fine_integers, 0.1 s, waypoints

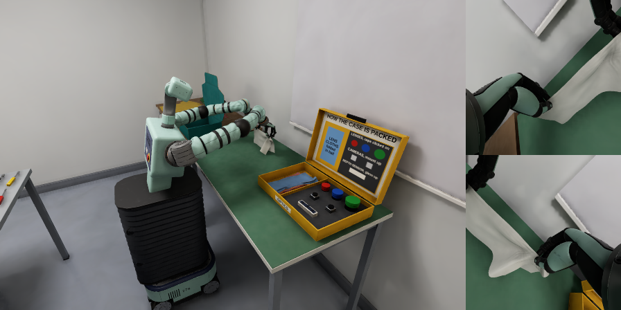R 708 29 933, 0 0 -100, 100 1 0, 1, tips 13 35 102, 18 47 104, 3 49 104. L 709 195 935, 1 0 -100, -100 0 -1, 0, tips 13 -35 103, 18 -47 104, 4 -48 104. Base. Camera -69 -1199 1556, 34 82 -46, 91 -41 -4
70841,2883,93327,-22055,-22297,-11,81,1342,3463,10216,1773,4681,10379,345,4929,10405,70931,19523,93508,-22200,22114,-40,13,1332,-3515,10264,1753,-4749,10437,373,-4827,10415,0,0,0

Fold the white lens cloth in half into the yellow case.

70916,2829,94091,-22022,-22278,-28,0,1345,3844,10108,1754,4396,10278,345,4729,10405,70963,19527,94243,-22199,22115,-42,0,1410,-3920,10133,1690,-4369,10338,378,-4754,10405,-4,14,2
